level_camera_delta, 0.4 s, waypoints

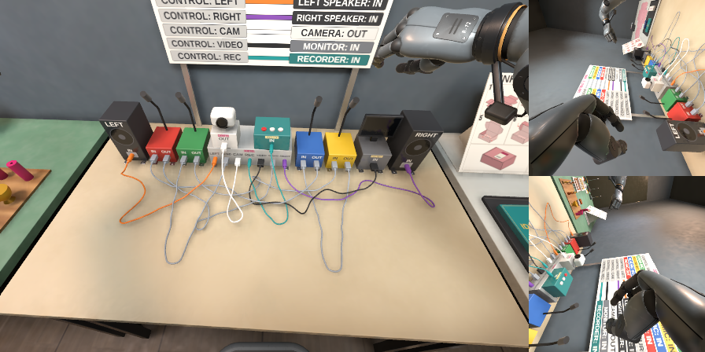R 230 199 432, 2 66 75, -91 -30 29, 11, tips 17 27 123, 25 66 125, 6 44 75, -13 40 67. L -527 214 437, 4 66 75, -94 27 -19, 5, tips 17 -31 123, 25 -62 125, 6 -44 75, -13 -40 67. Base. Head 0 50. Camera 600, 0 77 64, 100 0 0

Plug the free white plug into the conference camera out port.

R548502498499501498499t500500500i501501499m500500500r500500500 L499500500500500500499t500500500i500500500r500500501
